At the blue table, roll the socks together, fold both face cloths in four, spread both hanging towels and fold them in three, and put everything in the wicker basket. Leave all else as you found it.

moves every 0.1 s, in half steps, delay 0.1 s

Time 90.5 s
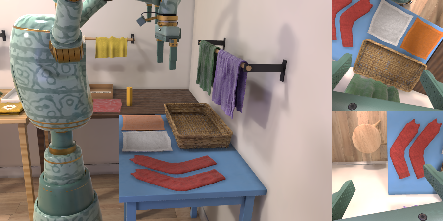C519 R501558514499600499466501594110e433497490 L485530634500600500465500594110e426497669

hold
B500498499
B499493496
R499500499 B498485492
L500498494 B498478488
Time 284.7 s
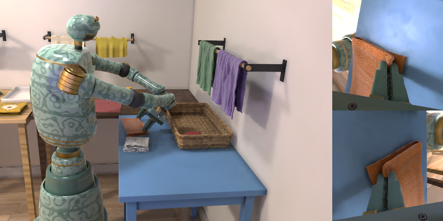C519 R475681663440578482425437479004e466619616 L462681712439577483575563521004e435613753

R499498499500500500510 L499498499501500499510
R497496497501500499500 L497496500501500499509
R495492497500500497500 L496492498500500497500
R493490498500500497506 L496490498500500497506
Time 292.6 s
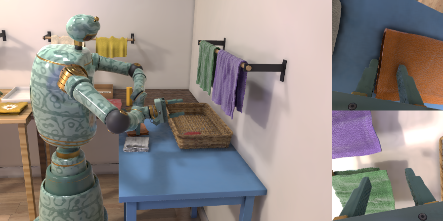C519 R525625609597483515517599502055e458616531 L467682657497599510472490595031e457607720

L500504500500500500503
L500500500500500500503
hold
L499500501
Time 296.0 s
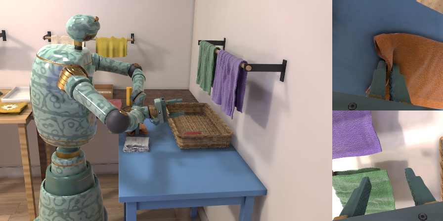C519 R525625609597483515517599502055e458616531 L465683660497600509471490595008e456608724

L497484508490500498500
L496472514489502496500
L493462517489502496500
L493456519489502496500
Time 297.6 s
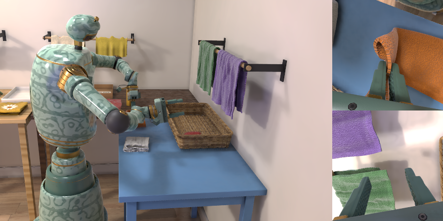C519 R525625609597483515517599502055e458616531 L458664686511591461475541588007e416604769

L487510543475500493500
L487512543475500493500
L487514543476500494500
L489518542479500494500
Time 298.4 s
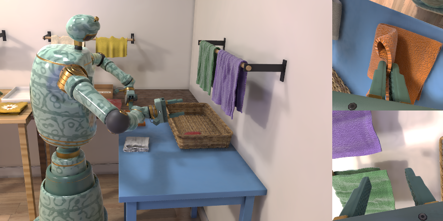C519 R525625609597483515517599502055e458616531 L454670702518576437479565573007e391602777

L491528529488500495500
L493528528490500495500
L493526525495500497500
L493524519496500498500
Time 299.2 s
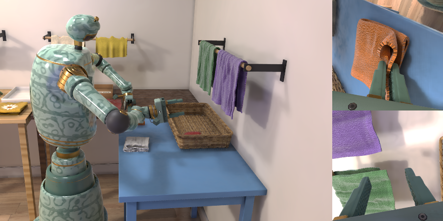C519 R525625609597483515517599502055e458616531 L451680711521568430481573566007e386603777

hold
hold
L500498500501502501505
L500494497504502502510
L500490494504500502500
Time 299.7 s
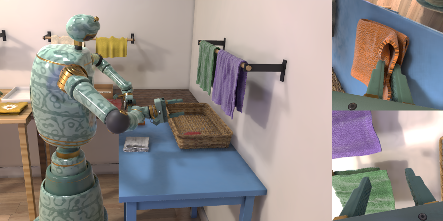C519 R525625609597483515517599502055e458616531 L451679711519569431481572567017e386603777

L502488493504500502509
L502490493504500502500
L500494494507500502500
L497500497518500505500
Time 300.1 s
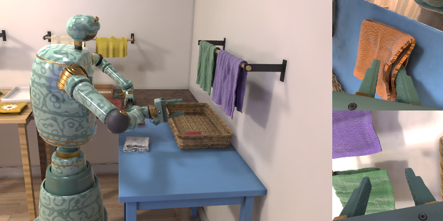C519 R525625609597483515517599502055e458616531 L452678709519572433480569569026e387602777

L497502500529500509500
L499504501535500509500
L498506504538500509500
L498506507539500511500
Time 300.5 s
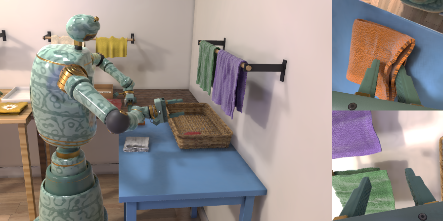C519 R525625609597483515517599502055e458616531 L451678710514585449477553581026e389602777

L498506507539500511500
L498504507538500509500
L498502507535500509500
L500500506521498506500
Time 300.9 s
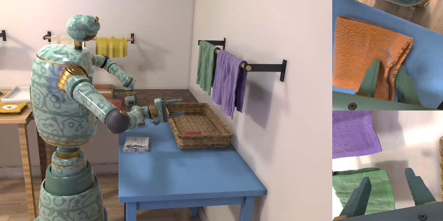C519 R525625609597483515517599502055e458616531 L451679711507597476474525593026e400605775

hold
L497500500501500501500
hold
hold
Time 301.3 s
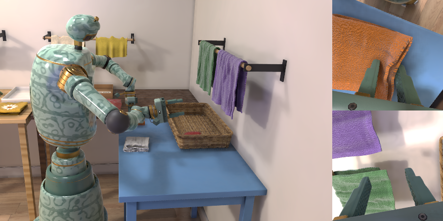C519 R525625609597483515517599502055e458616531 L451680712505598480473521594026e402606774

L498500507504500502500
L496500517508500501500
L493500525510500502500
L490502531511500504500
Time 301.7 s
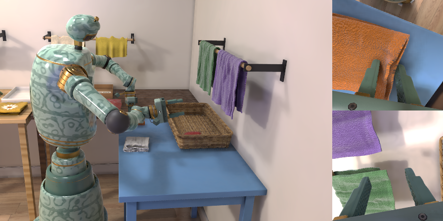C519 R525625609597483515517599502055e458616531 L451680714505599484473517595026e402605774

L490502531511500504500
L491500526511500504500
L495490518510500502500
L496480511
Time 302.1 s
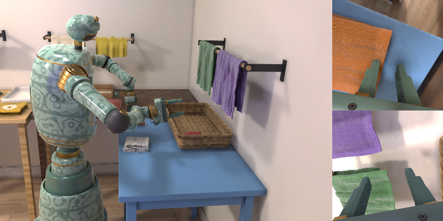C519 R525625609597483515517599502055e458616531 L449679720502600492473508596026e400604775

L497466508506500500500
L497456508
L498450504504500502500
L500452503505502503503
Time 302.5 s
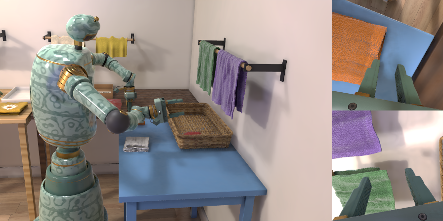C519 R525625609597483515517599502055e458616531 L448672721502600495473506596026e399602775

L503452497507514502500
L506454492508526501504e526482496
L511452482510532499500
L516452473510534499504
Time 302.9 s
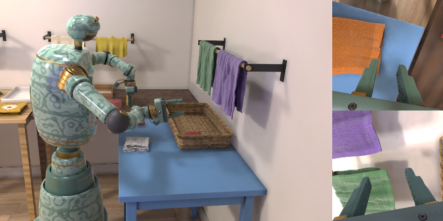C519 R525625609597483515517599502055e458616531 L450661720501600501488499599031e404597775

L519452467511534501500
L518454466511534501500
L519458467510532499500
L517464471510532499505
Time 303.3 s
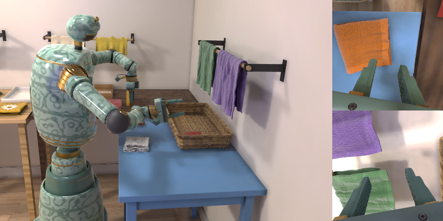C519 R525625609597483515517599502055e458616531 L453652714502600507510492599035e413595772

L513474478508532501500
L508484485508532501500
L505492493506520500500
hold
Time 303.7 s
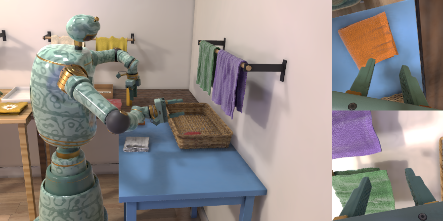C519 R525625609597483515517599502055e458616531 L456647709504599513532486594040e423591767

hold
hold
L503498500506510492500
L508496501512522487503
L513494499516526485500
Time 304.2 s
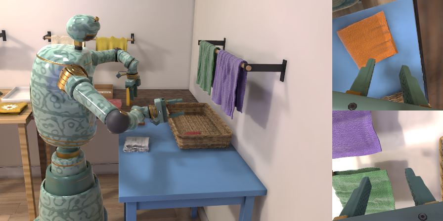C519 R525625609597483515517599502055e458616531 L456647709506599515535484592040e423591767

L518492500518526484500
L524490497517528483500
L527488495515528484500
L530486495516526485500
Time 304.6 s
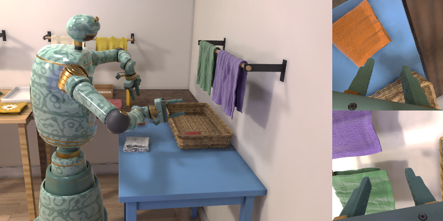C519 R525625609597483515517599502055e458616531 L460646709521595524549468581043e427591765

L533486495518526484503
L534484494517526483500
L536484492515528484500
L539484492515528484500
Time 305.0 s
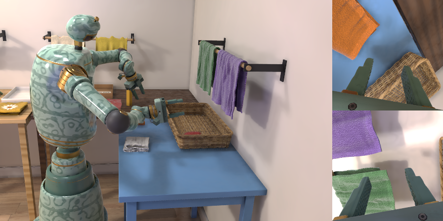C519 R525625609597483515517599502055e458616531 L467643708537588530559453566046e431591762

L539484492517528483503
L537484494518526484500
L536484492516526485500
L536484492515526484500
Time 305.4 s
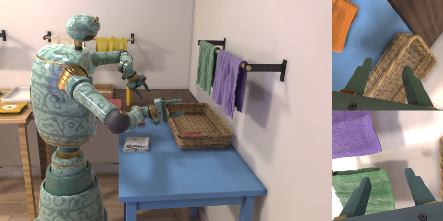C519 R525625609597483515517599502055e458616531 L476639707554578531565438544049e433594760

L534486494515526481500
L534486496513520478500
L534486496510512475503
L536486498507508472500
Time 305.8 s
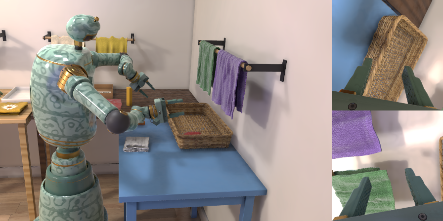C519 R525625609597483515517599502055e458616531 L483637706567569529563427528049e432598760

L537484497508508469500
L538484498509508471500
L541484498507506472500
L543484497507506472500
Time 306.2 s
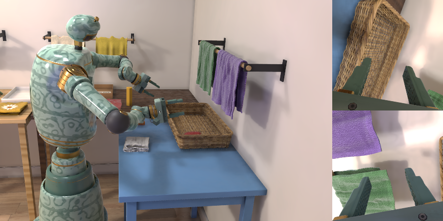C519 R525625609597483515517599502055e458616531 L492633705582550529546413518052e432603760

L543484497506508471500
L540484497508508469500
L538484498509508471500
L536484498507508472500
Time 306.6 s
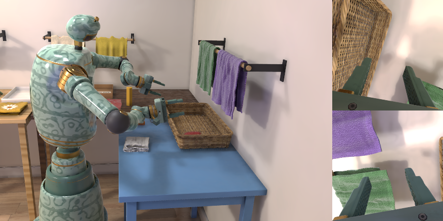C519 R525625609597483515517599502055e458616531 L501630705592530526527405511052e432605759

L534484499507508472500
L531486499507508472500
L528486499507508472503
L523486499507508472500
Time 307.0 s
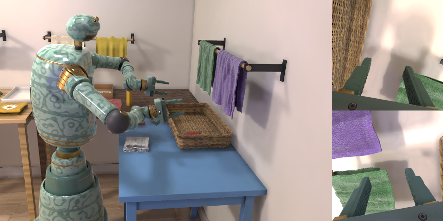C519 R525625609597483515517599502055e458616531 L508628705597512523511401505052e433605759

L517488498509508471500e505504493
L511490498508508469500e505504493
L506490498506506473500
L501494499504504483500
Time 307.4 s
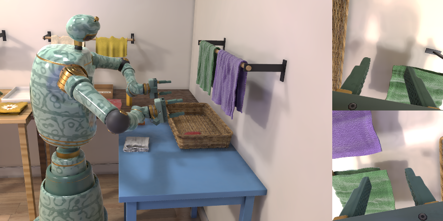C519 R525625609597483515517599502055e458616531 L512625704598488517488401499055e433607757

hold
hold
hold
R504496504502500493500 L504496496502500493500
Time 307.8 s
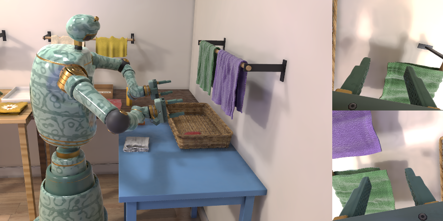C519 R525625609597483515517599502055e458616531 L512625704597483515483402498055e433607757

R508492512502500485500 L512492489504500486500
R513490521503500482500 L520490480501500483500
R518488529503500482500 L527488470501500483500
R525486537504500483500 L535486464503500482500
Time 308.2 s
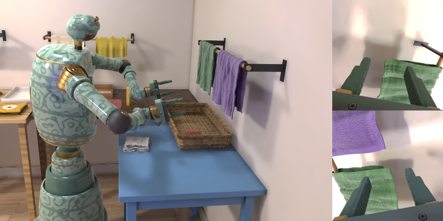C519 R527623612595473515527596504055e460619536 L516623701595473515473404497055e437610753

R531484542504500483500 L541484461504500483500
R537482545503500482500 L546482462504500483500e538504450
R538482546503500482500 L548482460503500482500e540502446
R537482545502500485500 L548484463501500483500
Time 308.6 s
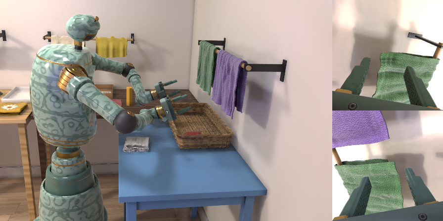C519 R533620620592462514537593506055e465621544 L524621694592462514463407494055e443612745

R539482541502500485500e526500554 L546484467502500485500
R538482533501500483500e522496552 L543482476502500485500
R537484526501500483500e517496546 L539484484502500485500
R539486517502500490500e515494538 L539486495502500490500
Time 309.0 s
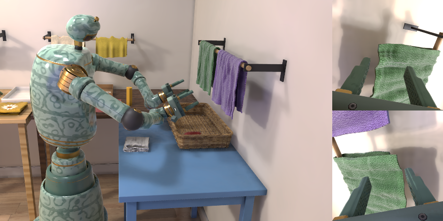C519 R541617628586451513549587507055e470622556 L534617688586451514451413493055e450613734

R542486511 L542488503
R545486508 L545486506
R542486505 L544486507
R534488502 L535488506
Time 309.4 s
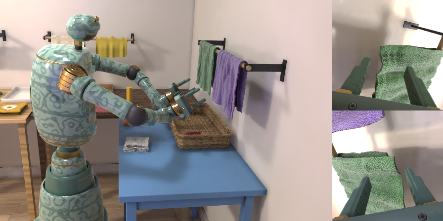C519 R551614632584447513553585508055e473620564 L544614688584447513447415492055e454611727

R524492500 L524492506
R511496501 L511496501
L503498500
hold
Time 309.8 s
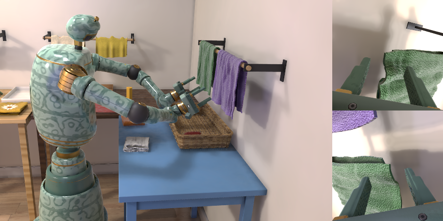C519 R556613632584447513552585508055e474619566 L549613689584447513448415492055e455610725

hold
hold
R500494500 L499492501
R503486500500500500497 L499486501500500500497
R506478500 L497480500
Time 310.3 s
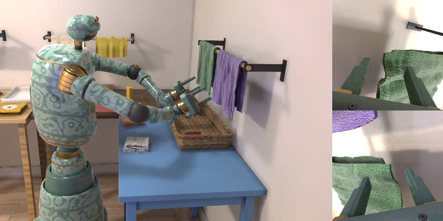C519 R556611632584447513552585508055e474618566 L549612689584447513448415492055e455610726

R507476502 L499476499
R507480502 L499478499e504482504
R507484502500500500489 L499484499500500500489
R507492502 L500492500
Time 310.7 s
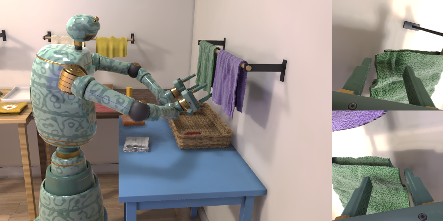C519 R558607632584447513552585508041e475616566 L549608689584447513448415492041e455607727

R506498500500500500490e504492507 L501498501500502500490
R506506500 L503506500
R504508502500500500490 L503510500500500500490
R504514502 L504512499
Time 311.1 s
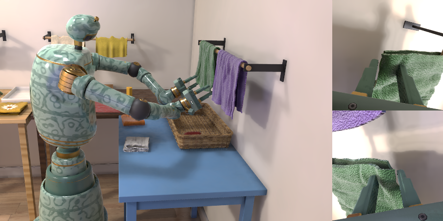C519 R559608632584447513552585508021e475615567 L549609689584447513448415492021e455607726

R503514500500500500490 L506512500499500499490
R503512500 L507510502
R503510500500500500494 L504510502500500500494
R503508500500500500494 L503508500501500501494
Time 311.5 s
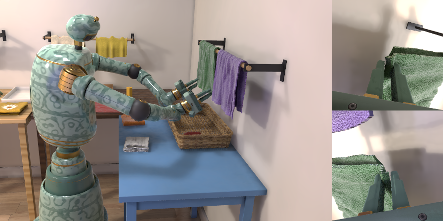C519 R560611633584447513552585508008e475617569 L551611689584447513447415492009e455609724

L501506499
L500502500
R499500501
hold
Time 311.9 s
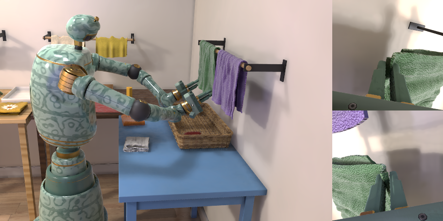C519 R561612633584447513552585508009e475617569 L551612689584447513448415492009e455609724

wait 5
R497498500
R490496498 L492496499
R480494496500500503500 L482494497
R465490494 L466490495499500501500
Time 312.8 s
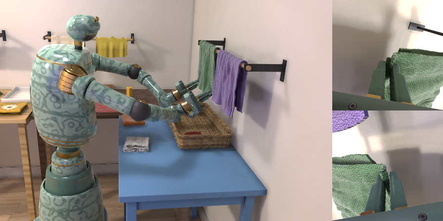C519 R560612633584447513552585508008e475617569 L551612689584447513448415492009e455609724

R452486491 L455486494500500503500
R444482491499500501500e491496460 L445482492e486490536
R438480491500500503500e491494460 L441478494e488490535
R438478491 L440476492500500500500e487492533
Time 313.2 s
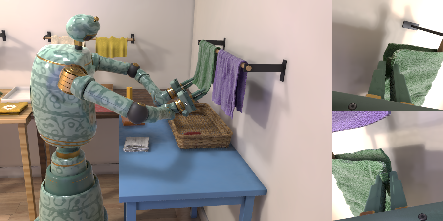C519 R551609631585449513550586508008e473617561 L542610688585449513450414492009e453608731

R441478491500500503500 L441476494500500503500e485494532
R444472491498500507500 L445472492498500507500e485488532
R445468492498500510500 L447468494498500510500
R447462491499500511500 L445462492498500513500
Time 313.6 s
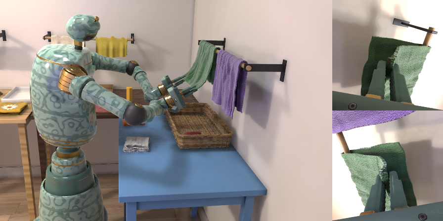C519 R537604629587453513546588507008e471616552 L529604686587453513453412493009e449605740

R447458491498500513500 L444458494498500513500
R444452491498500513500 L447452494498500513500
R447448491498500513500 L448448493498498513500e492478518
R452446491498500513500 L452446494498500513500
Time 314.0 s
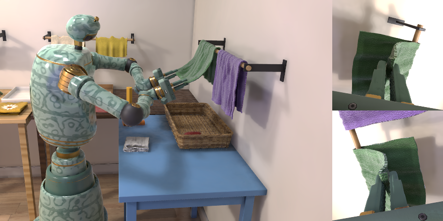C519 R526595627592462514537593506009e469613546 L518595685592462514463407495009e446602745

R456446493498500513500e505478493 L456444496499500514500
R461444495497500518500e508476501 L462442496497500518500
R465440494497500524500e512476508 L465440496497500521500
R468436494496500525500e516474518 L466436498497498524500
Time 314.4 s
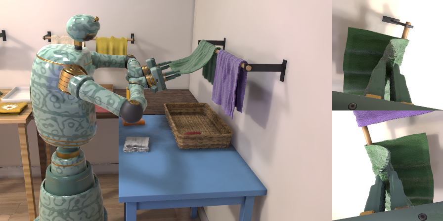C519 R519585625595472514528596504009e470610546 L510585684595472515473404496009e446598747

R466434495496500525500e520474528 L468432497497498527500
R469430495496500525500e523470538 L470430497497500527500
R472432495497500527500e525468547 L473432497496500525500
R479434497497500527500 L477434499496500525500
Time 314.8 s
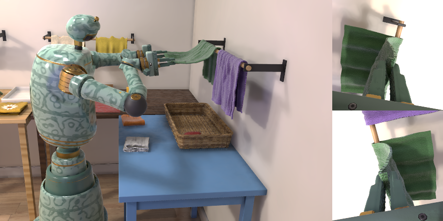C519 R512571624598490515510600501009e474604551 L503571683598491515491400498009e447592745

R482434497497500527500 L482434497496500525500e513444475
R483432499494500527500e519430545 L483432496497500527500
R484432500494500527500e505392514 L486430496497500527500e495408486
R486428499496500525500e487364485 L486428496497500527500e481396490
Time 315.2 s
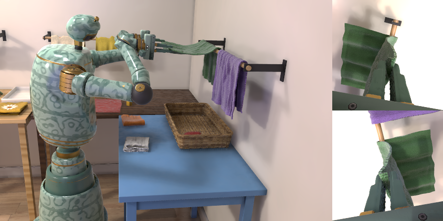C519 R508557623598510515490600498009e478593561 L499557683598510516509400502009e450581740

R486426496497500527500e470356473 L486426496497500527500e474398491
R485426498497500527500e459368478 L486426496497500527500e467402487
R485430498495498528500e453386486 L487428498497500527500e465412485
R487438498495498528500e455406494 L489438499496500525500
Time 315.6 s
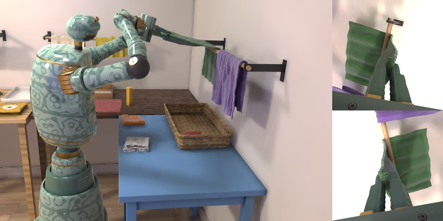C519 R506539623594531513470595495009e471559558 L497540682594531515531405505009e443555736

R490448498497498527500e457422500 L490448498496500525500
R492462499497500527500e466440506 L493462498496502525500
R492478499497500524500 L492476499497502524500
R496488501498498515500 L494488500498500515500
